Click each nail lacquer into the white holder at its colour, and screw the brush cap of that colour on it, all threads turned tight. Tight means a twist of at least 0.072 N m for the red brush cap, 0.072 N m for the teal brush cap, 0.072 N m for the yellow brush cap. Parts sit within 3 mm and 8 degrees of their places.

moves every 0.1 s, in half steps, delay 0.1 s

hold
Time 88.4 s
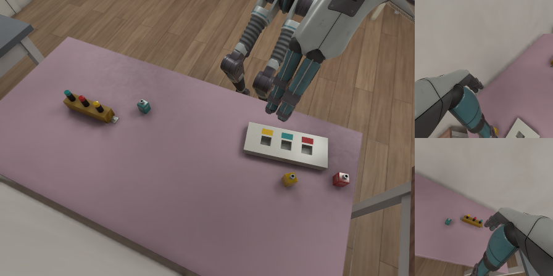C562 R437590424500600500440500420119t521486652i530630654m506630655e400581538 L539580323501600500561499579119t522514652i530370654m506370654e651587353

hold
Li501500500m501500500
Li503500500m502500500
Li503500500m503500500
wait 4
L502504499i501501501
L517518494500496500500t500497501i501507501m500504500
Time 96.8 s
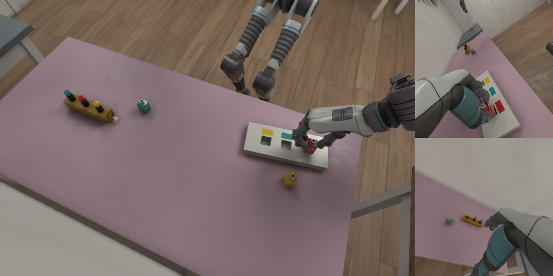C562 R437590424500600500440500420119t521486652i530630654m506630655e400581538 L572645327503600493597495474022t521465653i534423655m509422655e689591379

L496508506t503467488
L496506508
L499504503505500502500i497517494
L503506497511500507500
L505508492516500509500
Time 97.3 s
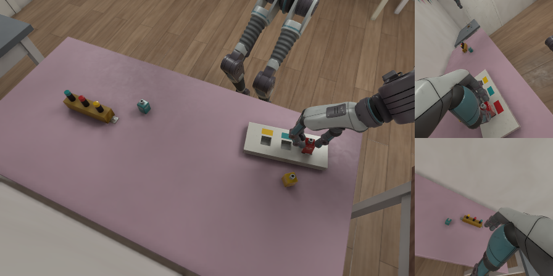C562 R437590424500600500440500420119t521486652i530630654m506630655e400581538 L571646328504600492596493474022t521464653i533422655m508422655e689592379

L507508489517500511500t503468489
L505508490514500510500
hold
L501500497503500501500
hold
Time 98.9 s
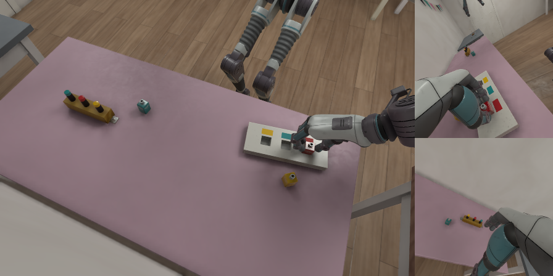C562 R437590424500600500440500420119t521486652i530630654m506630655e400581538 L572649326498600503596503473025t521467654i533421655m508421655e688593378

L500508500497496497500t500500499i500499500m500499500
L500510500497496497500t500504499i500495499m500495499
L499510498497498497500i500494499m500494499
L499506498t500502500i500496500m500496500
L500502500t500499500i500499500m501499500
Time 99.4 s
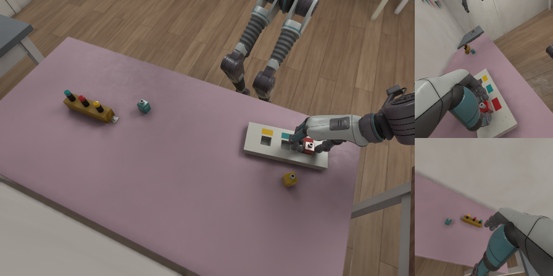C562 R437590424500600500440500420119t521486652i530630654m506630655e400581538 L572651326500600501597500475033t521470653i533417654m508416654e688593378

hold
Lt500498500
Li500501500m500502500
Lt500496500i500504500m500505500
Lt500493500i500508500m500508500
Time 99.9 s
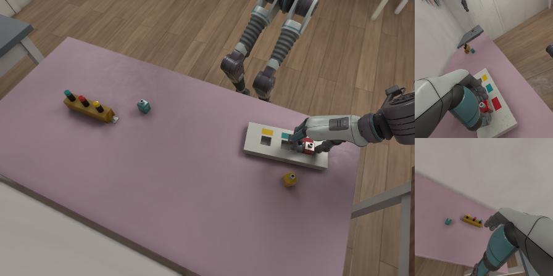C562 R437590424500600500440500420119t521486652i530630654m506630655e400581538 L572651326501600500597500475032t521468653i533416654m509416654e688593378

Lt500491500i500504500m500505500
Lt500501500i500499500m500501500
Lt501488496i499505498m499506497
Lt503474491i498513496m499513494
Lt504464486i498518494m499518492
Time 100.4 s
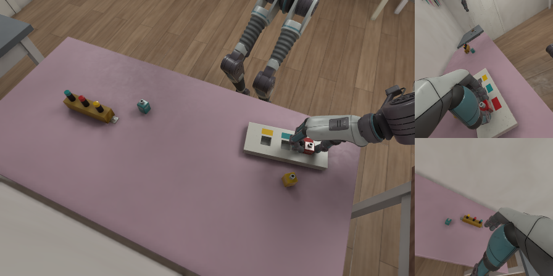C562 R437590424500600500440500420119t521486652i530630654m506630655e400581538 L572651326501600500597500475023t521464653i533420654m509421654e688593378

hold
Li498518494m499518492
hold
hold
L500512500
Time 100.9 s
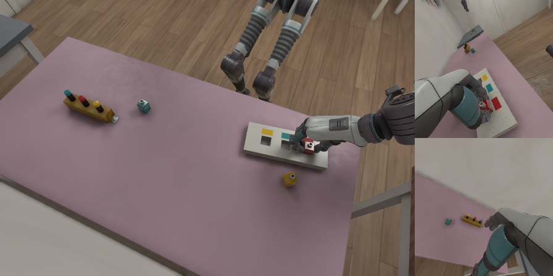C562 R437590424500600500440500420119t521486652i530630654m506630655e400581538 L572651326501600500597500475021t522463652i534421654m510421654e688593378

L500522500
L500530500
L500536500
L500536500
L500534500
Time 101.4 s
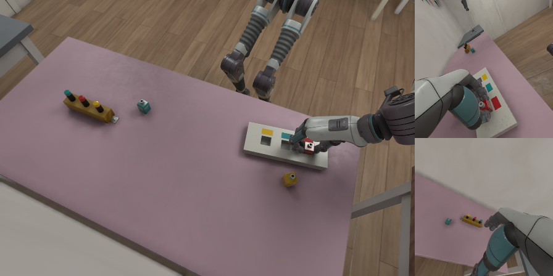C562 R437589425500600500440500420119t521486652i530630654m506630655e400581538 L572652326500600500597500475021t521463652i534422654m510422653e688593378

L500524500
L500514500
L500504500
L500496500
L500496500
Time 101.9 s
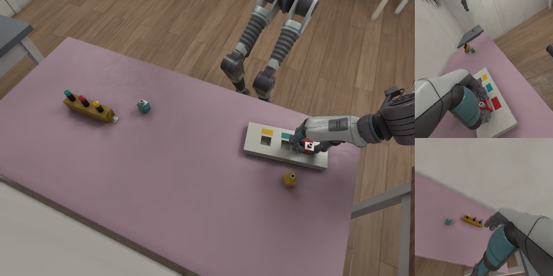C562 R437590424500600500440500420119t521486652i530630654m506630655e400581538 L572652326501600500597500475021t521463652i534422654m510421654e688593378

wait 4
L500494500
hold
hold
hold
L501494502500502500500t502482495i499509498m499509497
L501494502500504500500t501500500i500501500m500501500
Lt500501500i500499500m500499500
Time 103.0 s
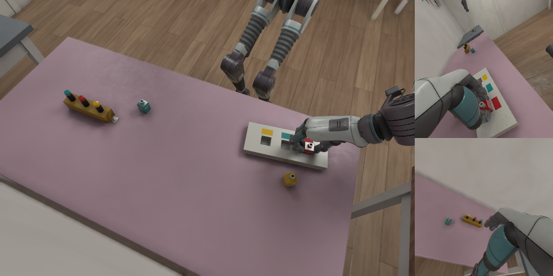C562 R437590424500600500440500420119t521486652i530630654m506630655e400581538 L572651326500600501597500474022t522464652i534421654m510421654e688593378

L500492500
L500482500498498501500t499500499i500499499m500499499
L500470500498496501500
L495458493498492501500t500504500i500495500m500495500
L488454483500486500500t500508501i500491501m500491501
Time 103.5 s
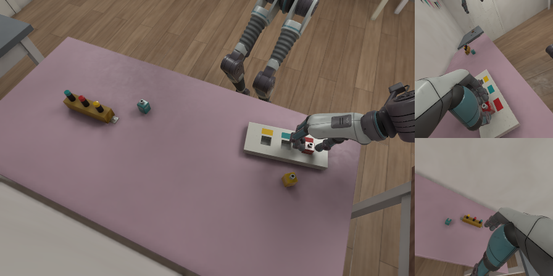C562 R437590424500600500440500420119t521486652i530630654m506630655e400581538 L572648326500600500597500475026t521466652i534419654m510419654e689592378

L476468462500476500500t500510501i500489501m499489501e483500483
L464486441500468500500t500511500i500488500m499489500
L456498431501462502500t500511500i500489500m499489500
L454506432501462502500
L461506440498468501500
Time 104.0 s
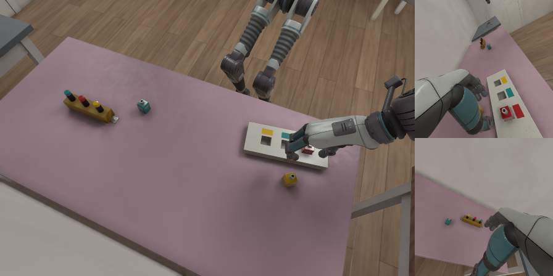C562 R437590424500600500440500420119t521486652i530630654m506630655e400581538 L565641314500600500600500498056t521480653i534403654m509404654e683594373

L468508452498474501500
L480510467498480501500
L487512481498488501500
L495508491498494501500
L497506497
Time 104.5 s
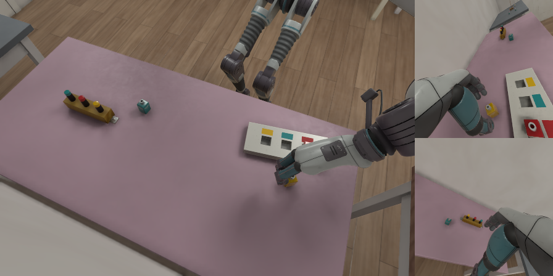C562 R437590424500600500440500420119t521486652i530630654m506630655e400581538 L558643303500600500598500520064t521484653i534400655m509400655e677598368

L500502500
hold
hold
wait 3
L500502500
L500504500
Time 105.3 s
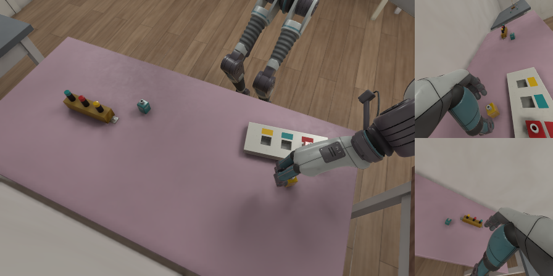C562 R437590424500600500440500420119t521486652i530630654m506630655e400581538 L557643303500600500598501520064t521484653i534400655m509400655e677598368

hold
L500500500500498500500
hold
L500502500t500497500i500502500m500502500
L496520501t500493500i500505500m500505500
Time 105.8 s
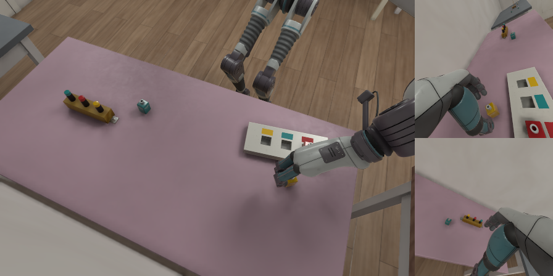C562 R437590424500600500440500420119t521486652i530630654m506630655e400581538 L557644303500600500598501521063t521484653i534400655m509400655e677598368

L492538501501502497500t500490500i500509500m500508500e494502496
L492542501t500489500i500510500m500510500
L496534499500500500500t500490500i500511500m500511500
L500524500t500491500i500510500m500511500
Lt500491500i500511500m500511500
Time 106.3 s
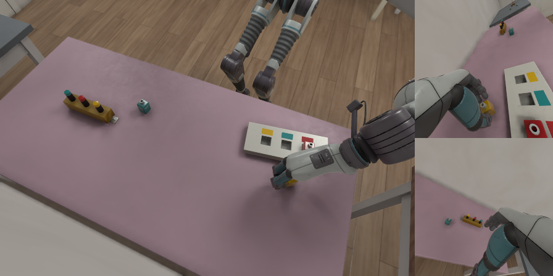C562 R437590424500600500440500420119t521486652i530630654m506630655e400581538 L556652303500600500598500521035t521470653i534414655m509414655e676599368

L500502500t500491500m500507500
Lt500496500i500502500m500500499
L500502500t501489497i499506498m500506497
Lt503475491i498513495m499513494
Lt504465485i497518493m499519492
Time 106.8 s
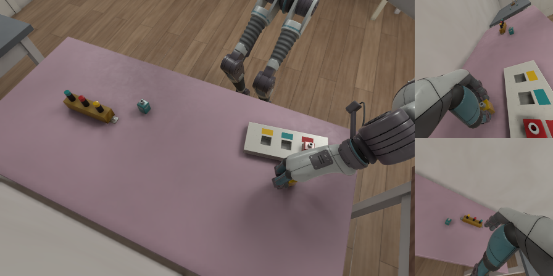C562 R437590424500600500440500420119t521486652i530630654m506630655e400581538 L556653303500600500598500521023t521464653i534421655m509420654e676599368

Lt504466486
L500498500t504465486i497519494m499519493
L501486502500502500500
L498474507500506500500
L491462522500514500500
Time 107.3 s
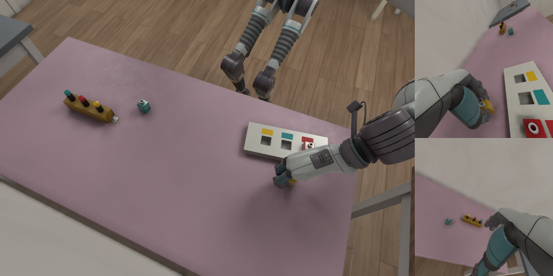C562 R437590424500600500440500420119t521486652i530630654m506630655e400581538 L556651303500600500598500520021t522463653i534422655m509421655e676599368

L481458543500522500500
L471462566500530500500
L464470583500534500500
L460478591500534500500
L462486590502534499500
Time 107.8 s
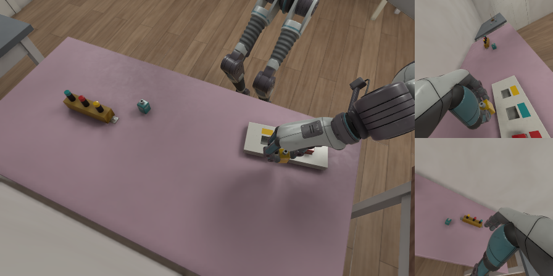C562 R437590424500600500440500420119t521486652i530630654m506630655e400581538 L550642319500600499600500496021t522463653i534422655m509421655e675599367

L468502575502530499500e486506490
L475514556503524501500e488502491
L487522530502514499500
L495520510502506499500
L499512503
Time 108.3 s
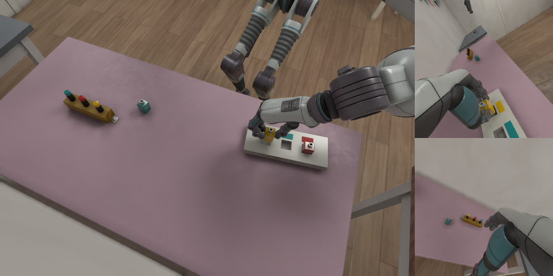C562 R437590424500600500440500420119t521486652i530630654m506630655e400581538 L543644334500600499597499475021t522463653i534422655m509421655e672600365

hold
L500500500
hold
hold
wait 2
L498500501493500498500
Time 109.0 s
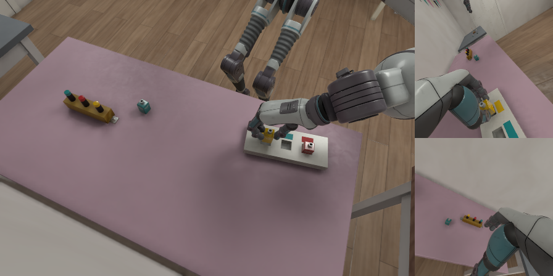C562 R437590424500600500440500420119t521486652i530630654m506630655e400581538 L543645334500600500597500475021t522463653i534422655m509421655e671600365

L496504501483498495500
L497506503479498495500
L498508505483500493500
L498508505490500495500
L495506508
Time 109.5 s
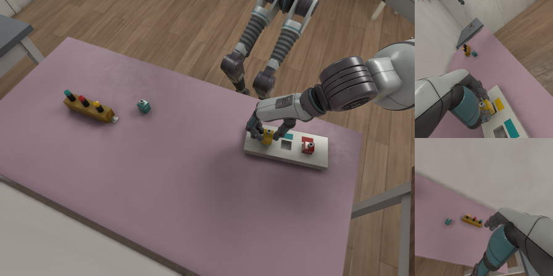C562 R437590424500600500440500420119t521486652i530630654m506630655e400581538 L543647334505599487597492476021t522463653i534422655m509421655e672600365

L498506505503500501500
L502506499508500505500
L504508492513500508500
L507508489519500510500
L507506489516500509500
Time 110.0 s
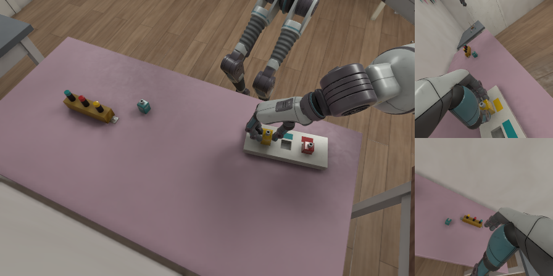C562 R437590424500600500440500420119t521486652i530630654m506630655e400581538 L543649334501600493597497476021t521463653i534422655m509421655e672601365

L504504492508500505500
L501502497503500503500
hold
hold
L500506500
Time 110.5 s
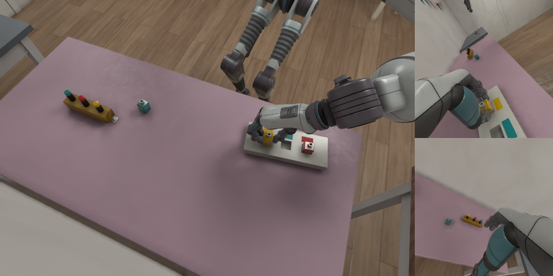C562 R437590424500600500440500420119t521486652i530630654m506630655e400581538 L543650333497600500597503476021t522463653i534422655m509421655e673601366

L500514500
L500522500
L500524500
L500530500
L500538500
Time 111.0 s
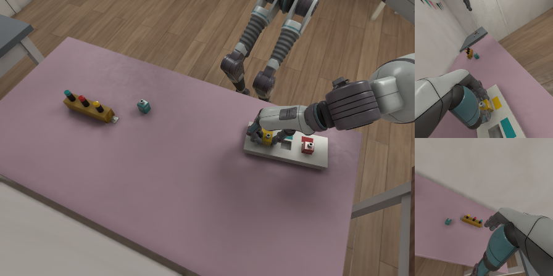C562 R437589425500600500440500420119t521486652i530630654m506630655e400581538 L543652333496600499597503476021t522463652i534422655m509421655e673602366

L501538497
L501536497
L501526497
L501516497
L499506498
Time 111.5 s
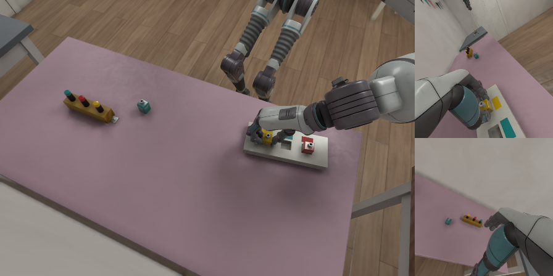C562 R437590425500600500440500420119t521486652i530630654m506630655e400581538 L543652333497600499597503476021t522463652i534422655m509421655e673602366

L500498500
L500496500
hold
hold
R489498510 L500498500500502500500t503473491i498514495m499514494
R473498520 L499498498499504498500t501491498i499505499m500505498
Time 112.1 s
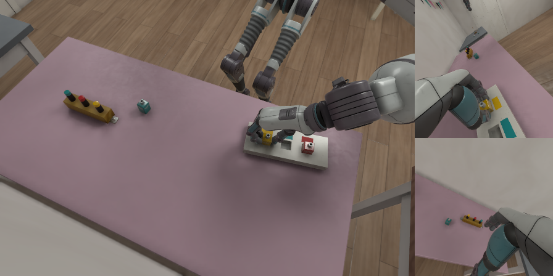C562 R437590424500600500440500420119t521486652i530630654m506630655e400581538 L543652333497600500597503476021t522463652i534422655m509421655e673602366

R455496535 L500496500t500501500i500499500m500499500
R447494542 L500494500
R449494542 L500482500501498497500t499500500m500499500
R457498535 L498466501502496495500i500499500e491490493
R466504525 L489450504501492496500t500502500i500497500m500498500e490482491
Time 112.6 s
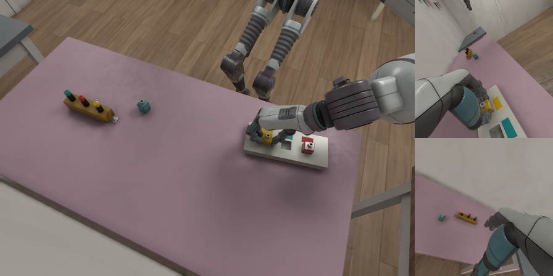C562 R426588433500600500440500420119t521486652i530630654m506630655e402583551 L543650333498600500597502475026t522466653i534419655m510419655e672602365

R478508514 L476442509499486498500t500506500i500494500m500493500
R489508506 L445456520500476500500t500509500i500491500m500491500
R496504501 L418474527500468500500t500510500i499490499m499490499
L404492535500464500500t500510500i499490499m499490499
L400500536500464500500t500510500i500490500m500489500
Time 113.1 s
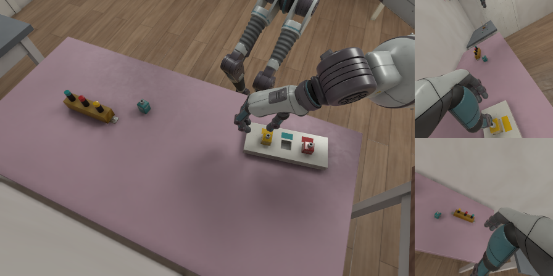C562 R421589436500600500440500420119t521486652i530630654m506630655e404584557 L533639337500600500600500492044t521474653i534410655m509410655e665601361

L400504536501464502500m500493500
L400506536501464502500e419514465
L402506535498464501500i500499500e411512466
L400506536498464501500e401514468
L400506536498464501500
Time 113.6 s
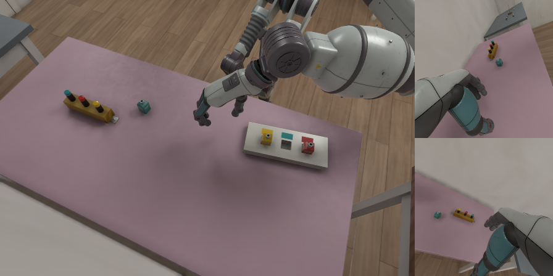C562 R421589436500600500440500420119t521486652i530630654m506630655e404583557 L507639346501600501597499525063t521484653i534400655m509400654e644605352

L400506536498464501500
L400508536498464501500
L402508535500464500500e376512485
L402506535500464500500e369506492
L400506536498464501500e370510500
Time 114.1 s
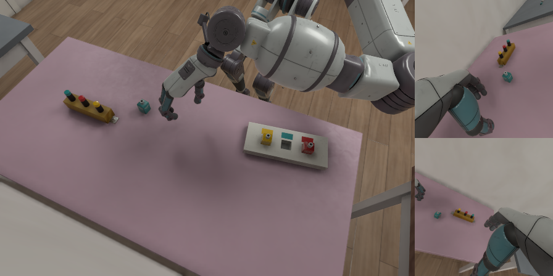C562 R421590436500600500440500420119t521486652i530630654m506630655e404583557 L481640355501600501583499556064t521484653i534400655m509400654e614609345

L400508536498464501500e367508508
L405510536498464501500e369504515
L415510530498468501500
L430510525498474501500
L453512517500482500500
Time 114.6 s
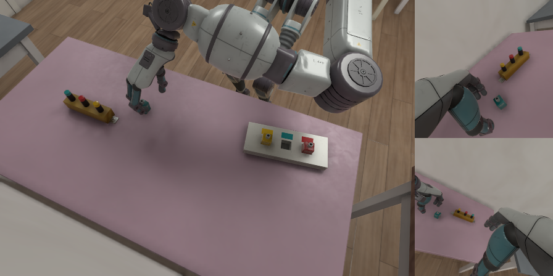C562 R421589436500600500440500420119t521486652i530630654m506630655e404583557 L456642364500600500561500579064t521484653i534400655m509400654e580610348

L472510512500490500500
L487508505498494501500
hold
hold
L500502500
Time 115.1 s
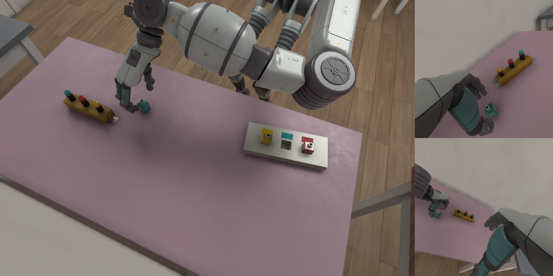C562 R421590436500600500440500420119t521486652i530630654m506630655e404583557 L448644366500600500553500585064t521484653i534400655m509400654e570612351

hold
hold
L499520496t500498500i500502500m500502500
L497538492t500494500i500505500m500505500e504512501
L497544492t500491500i500508500m500508500
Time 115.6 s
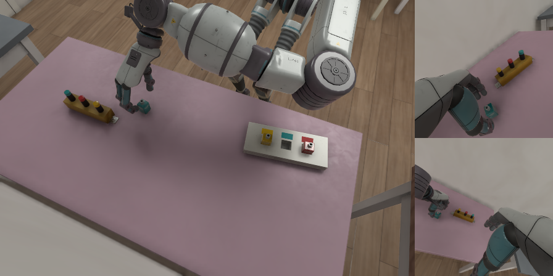C562 R421589436500600500440500420119t521486652i530630654m506630655e404583557 L448645366500600500553500585063t521484653i534400655m509400654e570613351

L500534494500500500500t500489500i500510500m500510500
L501522497t500490500i500511500m500510500
L500512500t500491500i500511500m500511500
Lt500491500i500511500m500511500
Lt500491500m500511500
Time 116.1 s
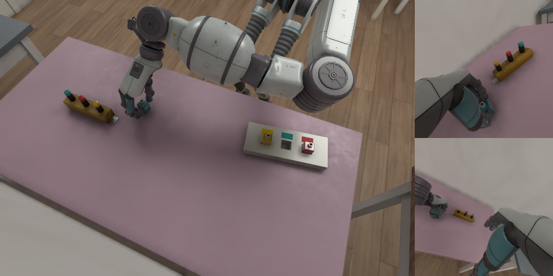C562 R421589436500600500440500420119t521486652i530630654m506630655e403584557 L448653365500600500553500585034t522470653i534416655m509415654e571616351

Lt500494500i500505500m500505500
Lt500495499i499504499m500502499
Lt502481493i498510496m499508495
Lt503467488i497516494m499515493
L502498499t504464486i497518493m499517492
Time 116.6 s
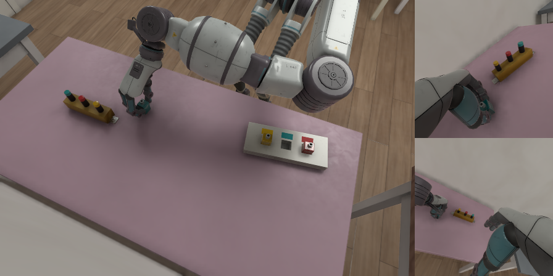C562 R421590436500600500440500420119t521486652i530630654m506630655e404584557 L448653365500600500553500585023t522465653i534422655m509422654e571616351

L506486500500504500500t504464486i498519493m499518492
L516476496500508500500
L540472488500514500500
L567472478500520500500e584484478
L592474467500528500500e618480474
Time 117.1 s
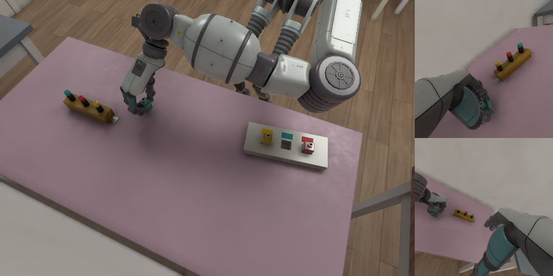C562 R421590436500600500440500420119t521486652i530630654m506630655e404584557 L452650364500600500558500582021t522464653i534422654m509422654e576615349

L608476463502534499500e639482480
L616480462502536499500e651484488
L616478462500536500500e652480498
L616480462500536500500e649480508
L614480463502536499500e644478516
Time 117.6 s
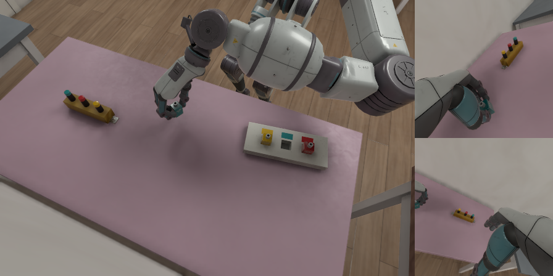C562 R421590436500600500440500420119t521486652i530630654m506630655e404583558 L479644355500600499579500561021t522464653i534422654m509422654e612610345

L614482463502536499500e639474525
L615480461502536499500
L615480461502536499500
L615480461502536499500
L615480461502536499500
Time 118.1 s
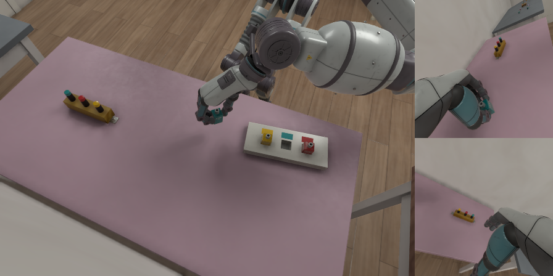C562 R421590436500600500440500420119t521486652i530630654m506630655e404583558 L509639345500600499595500532021t522464653i534422654m509422654e647604353

L615480461502536499500
L614482461502536499500e585470546
L614486461502536499500e576468545
L614498461502536499500
L608514463501534497500
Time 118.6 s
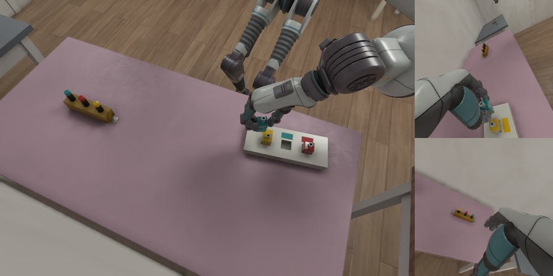C562 R421590436500600500440500420119t521486652i530630654m506630655e404584557 L539634335500600500600500500021t522464653i534422654m509422654e672596365

R500500500 L582536473501530497500
L549550482501524497500
L523546492499514498500
L508530497499506498500
L500514500
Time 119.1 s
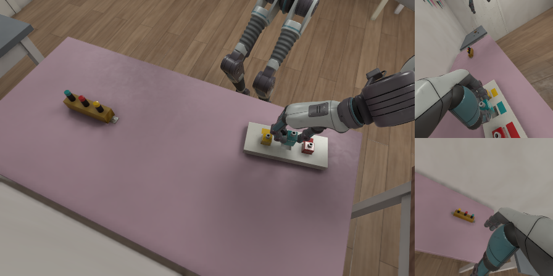C562 R421590436500600500440500420119t521486652i530630654m506630655e404584557 L558643329500600500597500476021t522464653i534422654m509422654e681595371

hold
L500500500
hold
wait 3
L498502501497500499500
L497506503492500495500
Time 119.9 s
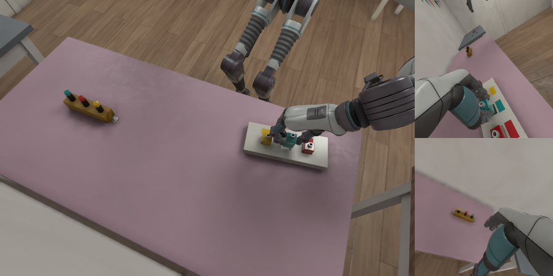C562 R421590436500600500440500420119t521486652i530630654m506630655e404584557 L558645329501600500597499475021t522464653i534422654m509422654e681596371

L498510505488498491500
L496510506487498492500
L496510506489500493500
L496508508492500495500
L496506508
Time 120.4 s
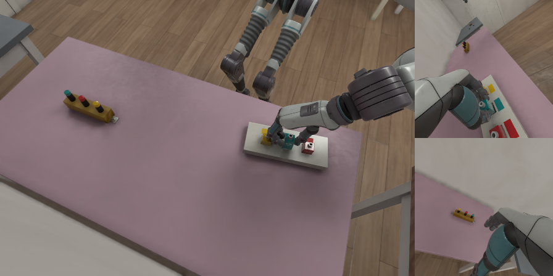C562 R421590436500600500440500420119t521486652i530630654m506630655e403584557 L557648330507599491597491476021t522464653i534422654m509422654e680596371

L498504505503500501500
L502506499510500505500
L504508494514500510500
L505508490517500511500
L505506490516500509500
